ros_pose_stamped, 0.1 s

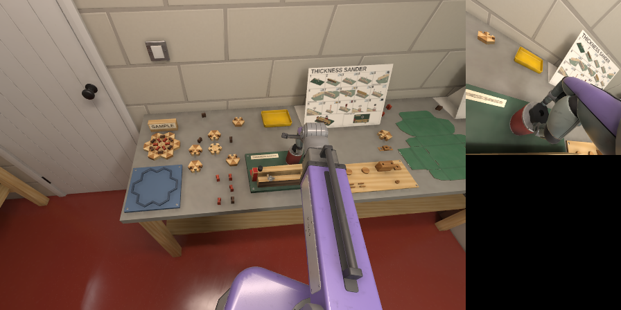R 666 130 123, 0 0 -100, 100 7 0, 14, tips 11 19 122, 16 64 123, 7 33 70, -8 29 65, -17 31 57. Base. Camera 27 196 828, 57 20 -80, 33 -94 0
pose: {position: {x: 0.6664, y: 0.1299, z: 0.1228}, orientation: {x: 0.682, y: 0.731, z: 0.000, w: 0.000}}
gripper: {position: 0.0140}
thumb: {thumb_x: 0.0112, thumb_y: 0.0195, thumb_z: 0.1217}
index: {index_x: 0.0161, index_y: 0.0644, index_z: 0.1226}
middle: {middle_x: 0.0069, middle_y: 0.0326, middle_z: 0.0702}
ring: {ring_x: -0.0075, ring_y: 0.0289, ring_z: 0.0648}
little: {little_x: -0.0166, little_y: 0.0311, little_z: 0.0567}
base: {forward: 0.0000, left: 0.0000, turn_left: 0.000}

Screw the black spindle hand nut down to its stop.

pose: {position: {x: 0.6662, y: 0.1315, z: 0.1234}, orientation: {x: 0.684, y: 0.729, z: 0.000, w: 0.000}}
gripper: {position: 0.0000}
thumb: {thumb_x: 0.0224, thumb_y: 0.0474, thumb_z: 0.1127}
index: {index_x: 0.0196, index_y: 0.0385, index_z: 0.1144}
middle: {middle_x: 0.0069, middle_y: 0.0327, middle_z: 0.0701}
ring: {ring_x: -0.0077, ring_y: 0.0291, ring_z: 0.0636}
little: {little_x: -0.0160, little_y: 0.0307, little_z: 0.0575}
base: {forward: 0.0000, left: -0.0001, turn_left: 0.000}
